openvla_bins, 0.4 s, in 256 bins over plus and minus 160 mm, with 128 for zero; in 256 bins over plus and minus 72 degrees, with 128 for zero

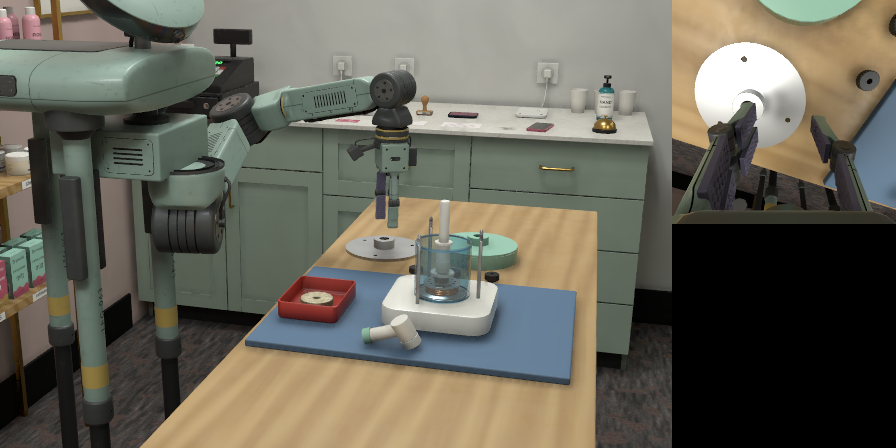R 105 -18 1771, -1 96 28, 12 28 -95, 54. Base. Camera 564, 0 -96 -28

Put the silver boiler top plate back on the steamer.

122 141 165 128 123 126 114 128 128 128
